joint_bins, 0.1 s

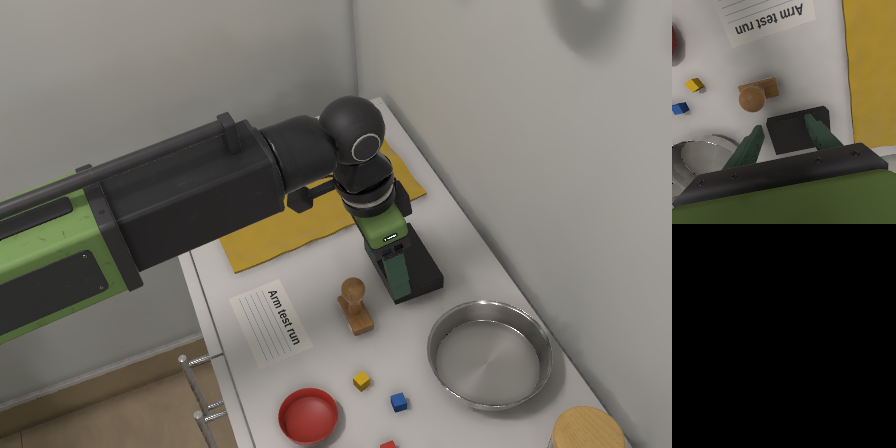R joints 39 140 -1 -82 6, 589 -439 47, 10 -10 -99, 71 70 0, 70. Torso joints 601. Camera 30 -674 807, 59 32 -74, 40 -91 -8

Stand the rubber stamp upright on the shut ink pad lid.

129 126 129 128 127 162 128
